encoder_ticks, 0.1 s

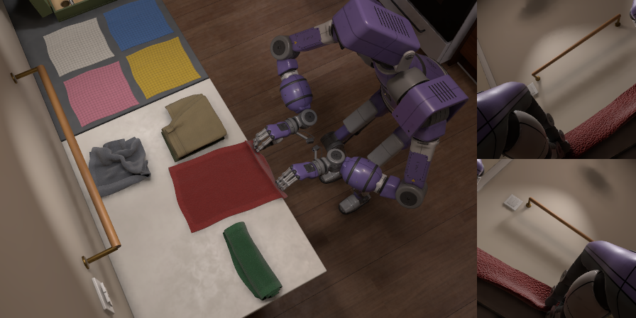R joints 74 38 -100 109 -57 -85 111, 520 -76 811, 85 4 -53, 53 0 85, 0, tips 12 38 125, 20 53 126, 3 52 126, -13 47 122. L joints 42 33 -59 110 -72 -59 98, 519 81 812, 85 -3 -53, -53 0 -85, 0, tips 13 -45 124, 22 -48 125, 2 -47 125, -12 -47 121. Torso joints 375. Base. Camera 961 620 2415, -20 -39 -90, -89 46 0
2892,2475,912,3291,1399,1086,3310,0,12,38,125,20,53,126,3,52,126,-13,47,122,2521,2426,1376,3298,1233,1382,3164,0,13,-45,124,22,-48,125,2,-47,125,-12,-47,121,375,0,0,2048

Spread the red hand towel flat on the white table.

2893,2475,912,3290,1399,1087,3311,0,19,71,110,19,33,118,4,42,121,-13,47,122,2518,2428,1377,3306,1235,1379,3157,2,15,-32,124,22,-63,126,3,-65,126,-14,-67,123,375,0,0,2048
